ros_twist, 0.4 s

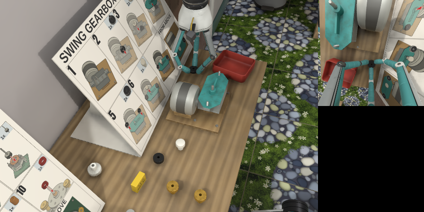R 482 -254 29, 0 0 -100, 89 -45 0, 18, tips 0 -14 199, 14 9 199, -12 8 199. Camera 371 425 648, 21 -63 -75, -97 -24 -6

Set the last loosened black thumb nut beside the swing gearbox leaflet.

twist: {linear: {x: 0.000, y: 0.000, z: -0.016}, angular: {x: 0.00, y: 0.00, z: 0.00}}
gripper: {position: 0.003}
thumb: {thumb_x: 0.000, thumb_y: 0.000, thumb_z: 0.000}
index: {index_x: 0.000, index_y: 0.000, index_z: 0.000}
middle: {middle_x: 0.000, middle_y: 0.000, middle_z: 0.000}
